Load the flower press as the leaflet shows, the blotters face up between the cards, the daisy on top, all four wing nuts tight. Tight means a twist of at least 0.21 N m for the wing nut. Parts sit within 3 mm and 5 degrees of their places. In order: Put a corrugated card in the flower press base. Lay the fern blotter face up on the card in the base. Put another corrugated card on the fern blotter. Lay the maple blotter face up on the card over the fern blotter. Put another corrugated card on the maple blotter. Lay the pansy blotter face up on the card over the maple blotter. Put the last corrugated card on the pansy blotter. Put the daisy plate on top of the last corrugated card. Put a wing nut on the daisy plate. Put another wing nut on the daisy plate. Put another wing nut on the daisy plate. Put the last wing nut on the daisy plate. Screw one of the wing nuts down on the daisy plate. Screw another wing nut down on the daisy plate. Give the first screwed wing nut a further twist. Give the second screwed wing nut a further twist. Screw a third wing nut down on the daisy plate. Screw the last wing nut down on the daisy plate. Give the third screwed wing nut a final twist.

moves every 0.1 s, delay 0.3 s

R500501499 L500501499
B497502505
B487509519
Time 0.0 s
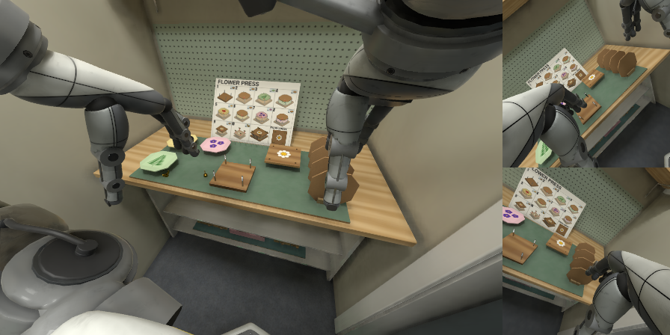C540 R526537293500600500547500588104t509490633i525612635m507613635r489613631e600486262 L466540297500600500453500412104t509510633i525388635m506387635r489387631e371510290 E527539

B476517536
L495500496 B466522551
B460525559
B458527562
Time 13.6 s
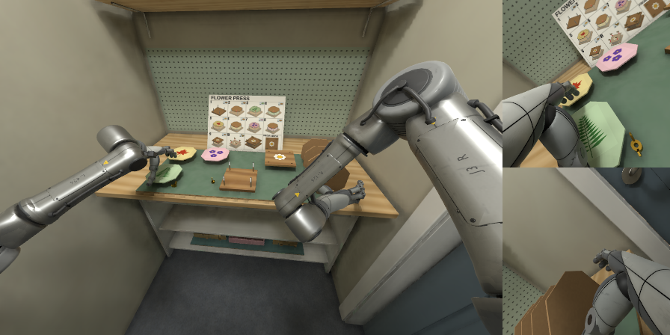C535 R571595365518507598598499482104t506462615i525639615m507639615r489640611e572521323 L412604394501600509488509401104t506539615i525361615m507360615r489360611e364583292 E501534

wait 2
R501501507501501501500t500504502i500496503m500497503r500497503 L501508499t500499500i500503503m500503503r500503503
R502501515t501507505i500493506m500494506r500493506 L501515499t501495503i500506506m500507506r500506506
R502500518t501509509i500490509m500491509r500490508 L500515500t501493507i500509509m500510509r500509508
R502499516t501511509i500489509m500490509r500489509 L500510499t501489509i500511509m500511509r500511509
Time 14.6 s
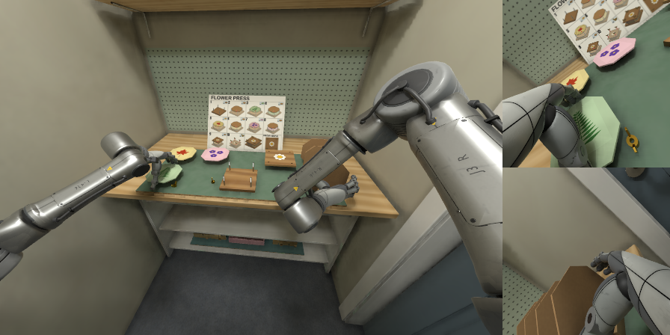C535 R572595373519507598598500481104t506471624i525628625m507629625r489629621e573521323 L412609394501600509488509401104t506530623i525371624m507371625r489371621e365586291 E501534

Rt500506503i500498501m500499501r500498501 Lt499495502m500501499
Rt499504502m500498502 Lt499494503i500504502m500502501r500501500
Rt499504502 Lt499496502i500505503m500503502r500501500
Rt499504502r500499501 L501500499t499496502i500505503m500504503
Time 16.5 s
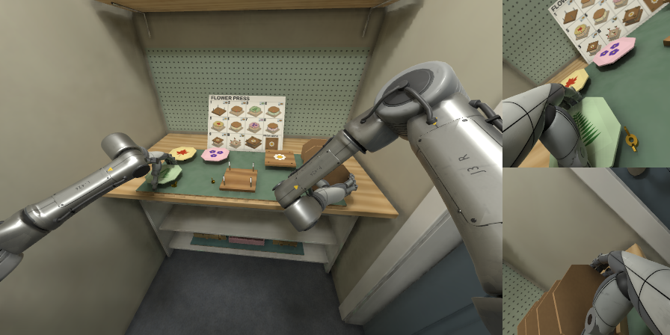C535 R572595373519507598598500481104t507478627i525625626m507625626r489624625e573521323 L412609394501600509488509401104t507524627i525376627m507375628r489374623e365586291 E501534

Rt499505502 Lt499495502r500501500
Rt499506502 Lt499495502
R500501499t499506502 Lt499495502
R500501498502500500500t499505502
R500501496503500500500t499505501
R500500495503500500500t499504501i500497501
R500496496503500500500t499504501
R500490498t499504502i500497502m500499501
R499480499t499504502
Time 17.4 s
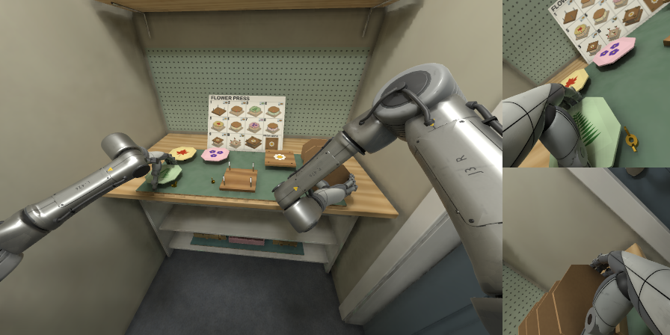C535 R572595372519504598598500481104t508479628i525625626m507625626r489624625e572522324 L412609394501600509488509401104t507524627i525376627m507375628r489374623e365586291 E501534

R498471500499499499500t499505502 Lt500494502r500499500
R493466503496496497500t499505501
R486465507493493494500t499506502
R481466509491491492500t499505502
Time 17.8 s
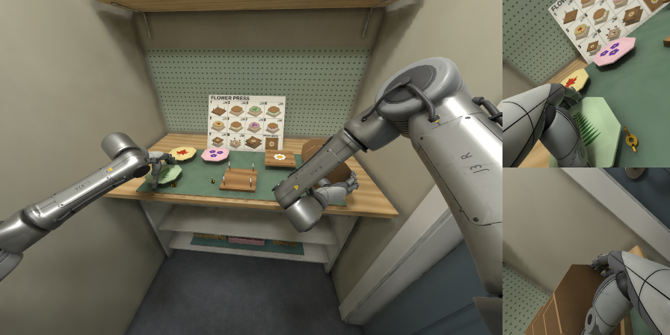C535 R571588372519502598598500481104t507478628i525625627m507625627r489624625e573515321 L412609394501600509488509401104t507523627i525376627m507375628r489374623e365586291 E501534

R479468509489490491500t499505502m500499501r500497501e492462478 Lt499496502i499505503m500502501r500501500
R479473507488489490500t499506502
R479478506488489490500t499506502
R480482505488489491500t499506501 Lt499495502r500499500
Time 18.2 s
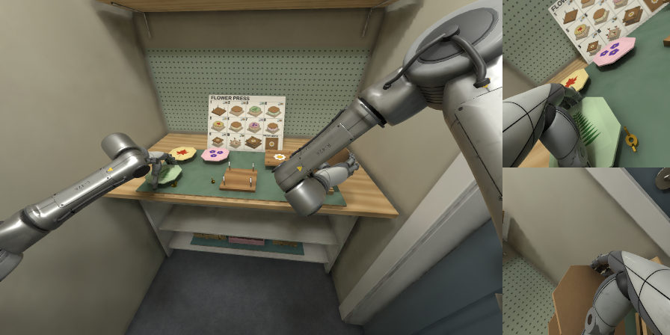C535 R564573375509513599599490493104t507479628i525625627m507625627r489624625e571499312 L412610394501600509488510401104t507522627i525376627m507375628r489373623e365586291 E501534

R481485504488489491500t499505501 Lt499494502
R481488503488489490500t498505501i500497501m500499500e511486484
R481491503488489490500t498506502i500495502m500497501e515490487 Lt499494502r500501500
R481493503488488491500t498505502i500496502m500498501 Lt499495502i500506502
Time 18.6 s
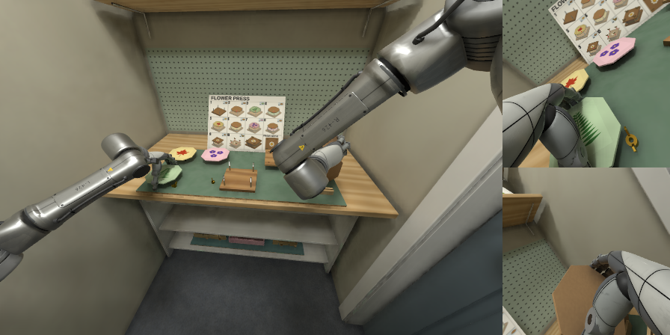C535 R554565378496531595596476512104t508480628i525625627m507624628r489624625e570487303 L412610394501600510488510401104t507523627i524375628m507376628r489373623e365586291 E501534

R481494502488488491500t498505502i500497502 Lt499495502
R480497501488489491500t498506502e505491489 Lt499495502r500499500
R480499501488489490500t499506502i500498501e511498494 Lt499495502i500505502
R480501502488489490500t498507502i500497501e509499496 Lt499495502
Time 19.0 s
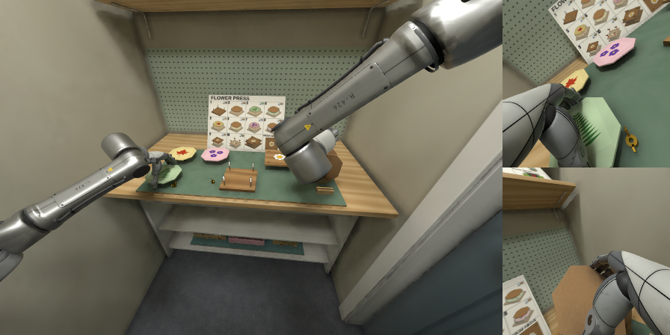C535 R545562380486549586588467533104t508480627i525624627m507623628r489623626e574482298 L412609394501600510488510401104t507522627i524376628m506376628r489374623e365586291 E501534

R480502502488488491500t498506502i500498501e502497496 Lt499494502r500501500
R478504502489488491500t498505501e496496496 Lt499494502
R478506502489489491500t498504501m500499500e493497498 Lt499494502
R477508502488489491500t498503501m500500501r501498501e491499501 Lt499495502r500499500
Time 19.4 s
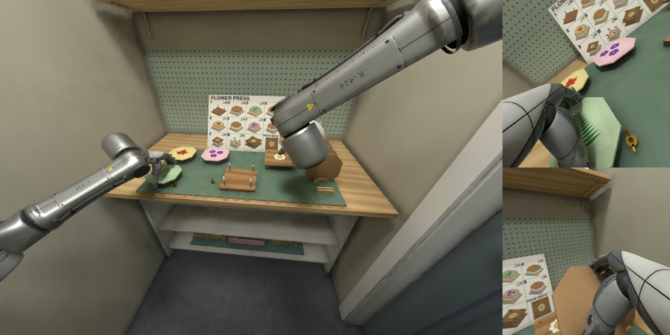C535 R536562381482566573576462553104t508480627i525624628m507623628r489623626e576481295 L412609394501600509488510401104t507523627i525376628m506376628r489373623e364586291 E501534

R476510503488489491500t498502501i500499500m500501500e489500503 Lt499495502
R474513503488488491500t499502501r500499500 Lt499495502
R474514503488488491500t499502500 Lt499495502r500501500
R472517504488489490500t499503501m500499500r500498501 Lt499495502
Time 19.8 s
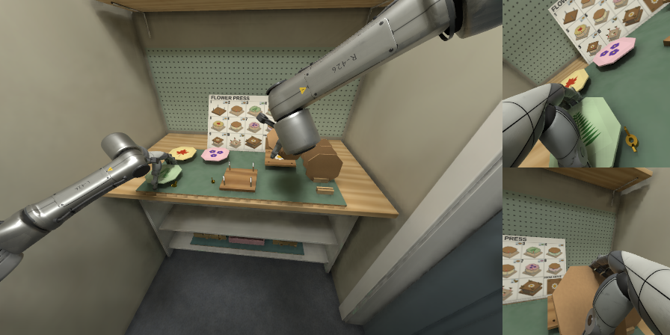C535 R526565382481581556560464572104t508480627i525624628m507624629r489623626e571480296 L412609394501600510488510401104t507522628i525376628m506376628r489373623e365586291 E501534

R470520505488489490500t499506502i500497501m500498500r500498501 Lt499495502m500501500
R467524506488489491500t499504501i500498501 Lt499494502r500499500
R465526507488489491500t499505501m500499500 Lt499494502
R462531509488489491500t499505501 Lt498495502
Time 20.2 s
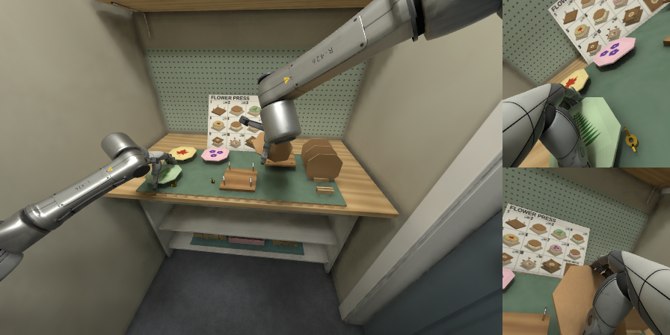C535 R513572383486592537542471586104t508479627i525625627m507624628r489623626e564483301 L412609394501600510488510401104t507522627i525376628m506376628r489374623e365586291 E501534

R460535510489489492500t499503501 Lt498495502m500502500r500501500
R463536509490490493500t498501501 Lt498495502
R468534508492492494500t499500500m500500501 Lt498494502m500501500
R480525505496495496500t499501500i500499500 Lt498494502r500499500
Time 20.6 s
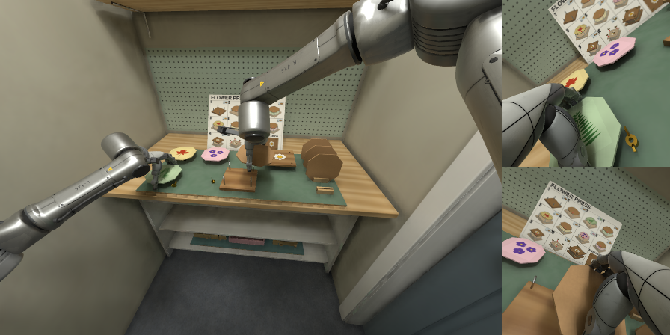C535 R498585386495598517523484596104t508481627i525625627m507624628r489623626e553496312 L412609394501600510488510401104t507522628i525376628m506376628r489373623e365586291 E501534

R492515501499498499500t499502501i500499501e490511505 Lt498494502
R499507499t499501501e496503502 Lt498494502
Rt499501501r500499500e499501501 Lt498494502r500501500
Rm500500499 Lt498495502i500505502
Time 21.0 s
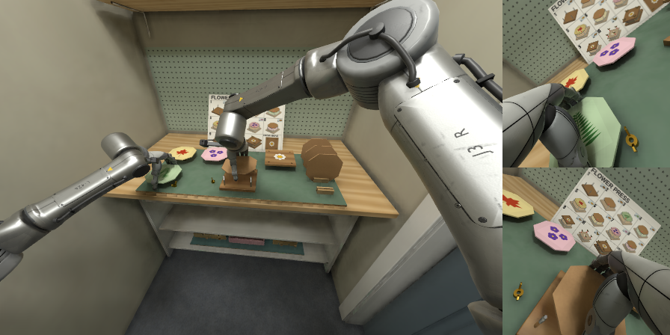C535 R486597389503600507512493599104t508480627i525625627m507624629r489623626e545506317 L412609394501600509488509401104t507522627i525376628m507376628r489373623e365586291 E501534

Rt500506502i500498501m500499500 Lt498495502
Rt500508503i500497501 Lt498495502r500499500
R502502500501499501500t499509502i500496501m500498500r500498501 Lt498494502
R502503501502498502500t499507502 Lt498494502
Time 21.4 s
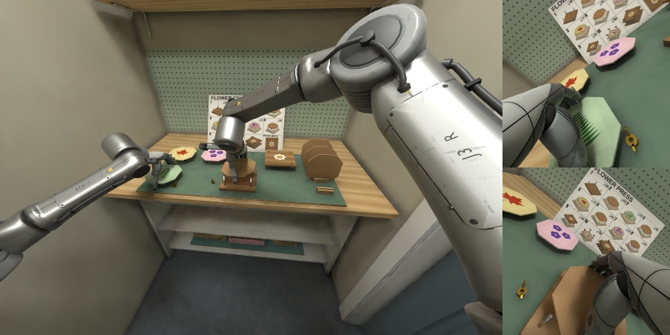C535 R486598389502600507512493599104t507478627i525625628m507624629r489624625e545507318 L412609394501600509488510401104t507522627i525376628m507376628r489374623e365586291 E501534

R502506500t499506502r500497501 Lt498494502r500501500
R502508500t499503501i500498501m500499500r500498501 Lt498494502
R501512500t499502501i500499501 Lt498494502
R500515499t499503501 Lt498494502r500499500
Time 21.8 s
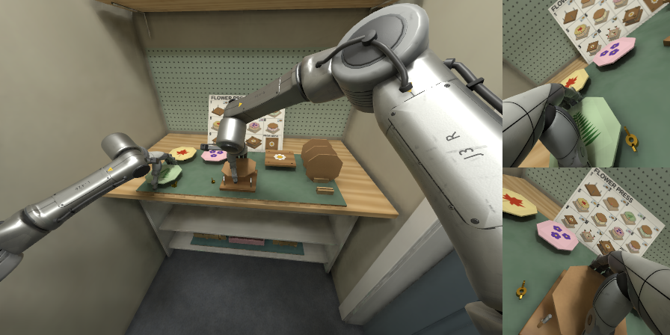C535 R486599390500600509511491599104t508481627i525624627m507623628r489624625e546507318 L412609394501600509488509401104t507522628i525376628m507376628r489373623e365586291 E501534

R500514499t499502501 Lt498495502
R501511499t499502500m500500501 Lt498495502
Rt499502500 Lt498494502r500501500
Rt499502501 Lt498494502
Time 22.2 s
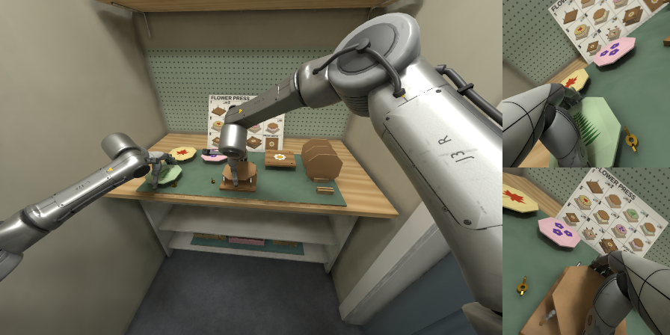C535 R486604390500600509511491599104t508480627i525625628m507623628r489624626e544510319 L412609394501600509488509401104t507522628i525376628m507376628r489373623e365586291 E501534

Rt499501500i500499500 Lt498494502
Rm500500499 Lt498494502r500499500
Rt500501500r500499500 Lt498494502
Rm500501500 Lt498494502
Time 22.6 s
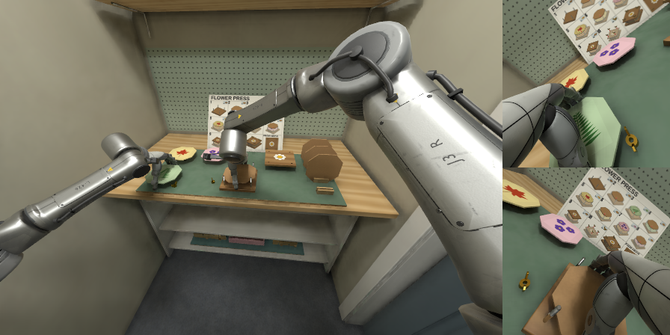C535 R486606390500600509511491599104t508479627i525625628m507624629r489623626e544510320 L412609394501600509488509401104t507522628i525376628m507376628r489374623e365586291 E501534

Rt500499500i500501500r500501500 Lt498495502r500501500
R501499499t500498500m500501500r500501500 Lt498495502m501502501
Ri500501499m500501499r500501499 Lt498494502
R501499499t500498500i500501499r500501499 Lt498494502i500504502r500499500
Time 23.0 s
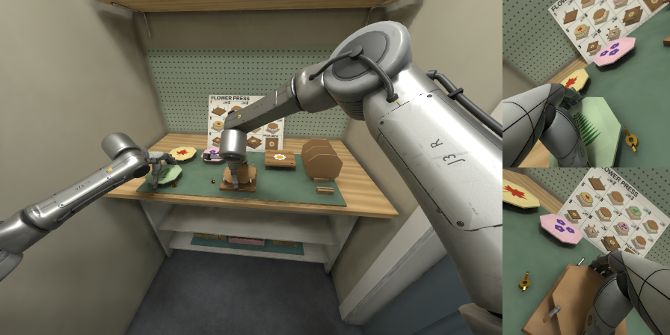C535 R487606390500600509511491599104t508479627i525625627m507624629r489623625e544510320 L412609394501600509488510401104t507521628i525376628m507376628r489373623e365586291 E501534

R501499498t499496498i500503497m500503497r500503497 Lt498494502m500501500
Rt499492496i500506495m500507494r500508494 Lt498494502
R500499499t499491493i500508493m500509492r500507494 Lt498494502i500505502r500501500
R501493499t499488492i500510492m500510492r500507494 L501498499t498495502
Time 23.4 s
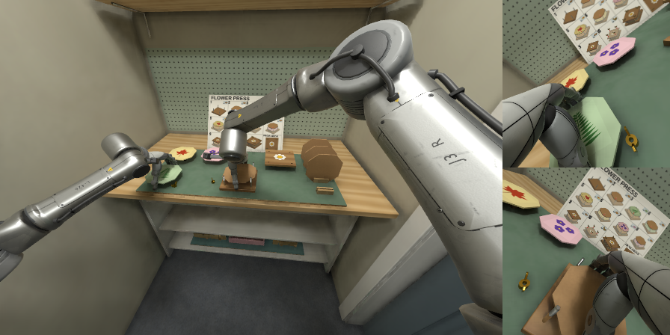C535 R487606390500600509511491599104t507477627i525627626m507626628r489625624e544510319 L412609394501600509488509401104t507522628i525375628m507376628r489373623e365586291 E501534

R503485497501501501500t499486491i500508493m500508493r500507493 L501493498t498495502m500502501
R509481494503503503500t498484490r500507493 L506483494t498495502r500499500
R515481490506505505500r500505495 L512473488t498494502
R523485486508508507500e506472483 L521466481t498493502
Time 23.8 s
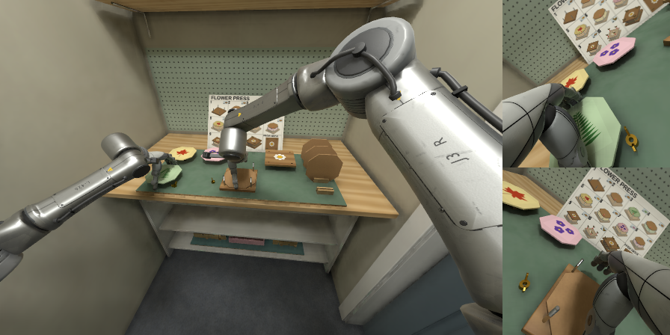C535 R487603389500600509511491599104t508479626i525637618m507636619r489634617e546507318 L412609394501600509488509401104t507522628i525376628m507375628r489374623e365586291 E501534

R528490483510511509500t500499498e504473482 L529463476t498493502r500501500
R529492483511512509500 L535463475t498494502
R529494483511512509500 L541464477t498495502
R528496485511512509500 L547469482t498495502r500499500
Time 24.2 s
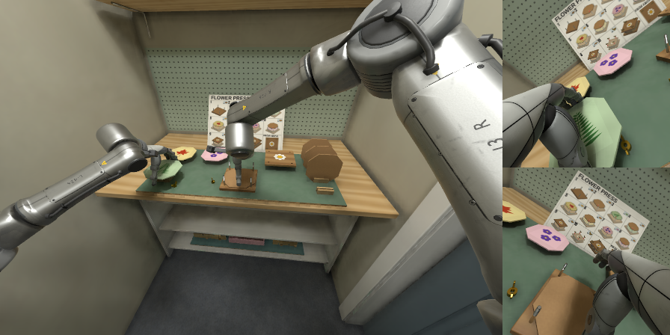C535 R494596385493598520522482596104t506463616i525640615m507639616r489640611e549496311 L418597388501600510488510401104t507521628i526376628m507376628r489373623e364580293 E501534

R527498486511512509500 L551474488t498494502
R526499487511512509500 L554482494499500500500t498494502
R525499488512512509500 L557489499t499494502r500501500
R524501489512512509500 L558498504t499494502
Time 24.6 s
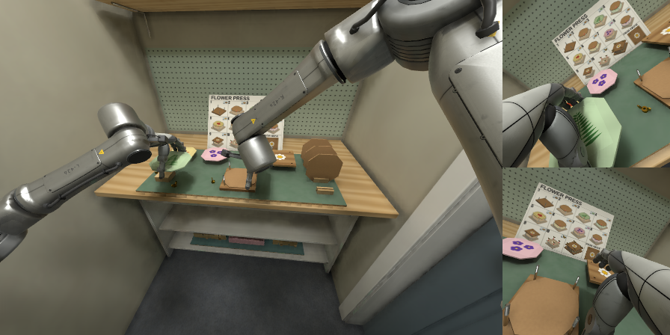C535 R505592379484591538541471586104t506462616i525640615m507639616r489640611e552490308 L436582379501599510488510401104t507522628i526376628m507376628r489373623e371575303 E501534

R524502490512512509500 L557505509t499495502m499502500
R524503490511512509500 L555513512t499495502
R523503491511512510500 L552520513t499495502r500499500
R523503493512512510500e499514510 L549527514t499494502
